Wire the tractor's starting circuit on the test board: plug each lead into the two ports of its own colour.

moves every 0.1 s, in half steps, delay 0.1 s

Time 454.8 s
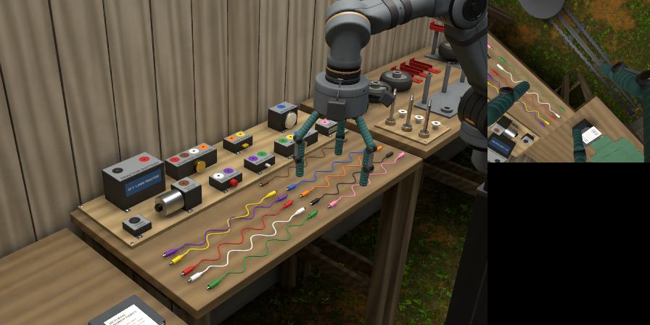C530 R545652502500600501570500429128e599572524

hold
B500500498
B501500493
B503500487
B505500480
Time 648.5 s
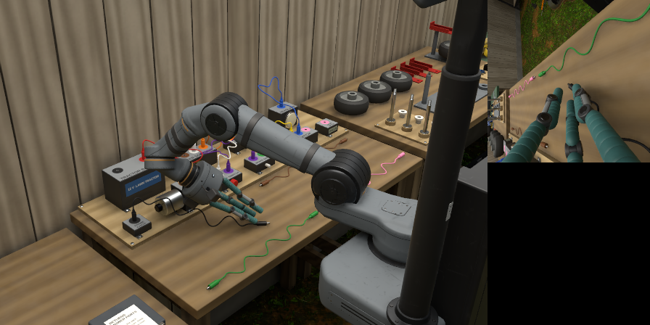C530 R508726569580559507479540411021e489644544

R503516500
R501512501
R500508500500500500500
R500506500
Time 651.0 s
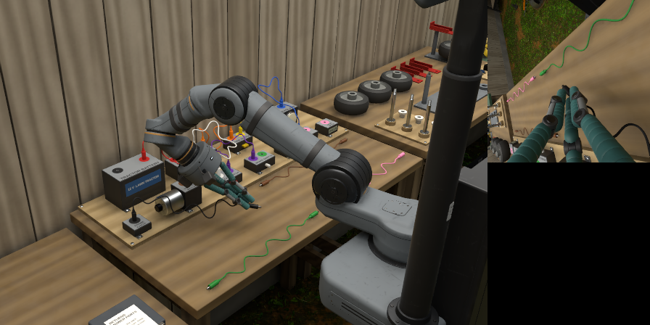C530 R500714571568573505464540416009e495631544

R394462525513514549500
R391466525512514551500
R396466524512516551500
R397468525512516551500
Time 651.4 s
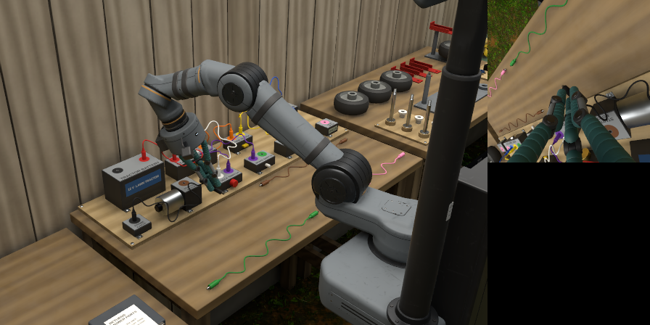C530 R478705577538592507442529424009e500624544

R394468525513514552500
R396470524512514554500
R397472522512514554500
R397474522513514552500
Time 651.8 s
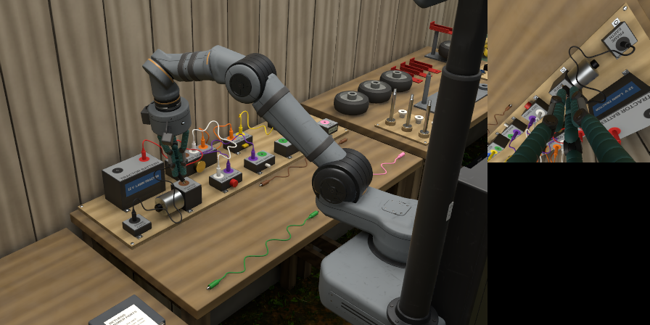C530 R456698582503599513426511433009e504618543

R397476519513514552500
R398478518512514551500
R408484519510514547500
R421492521510512541500
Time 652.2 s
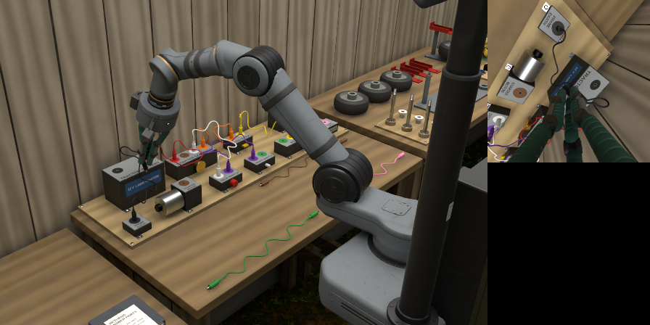C530 R434693586469592524420488442009e508614540

R438502520507506527500
R455510520503502514500
R470514519
R482514516
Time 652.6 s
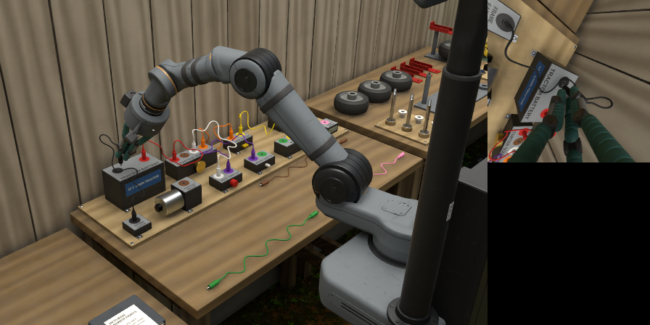C530 R420692591452583530420474446009e505616541

hold
hold
R500500500
hold
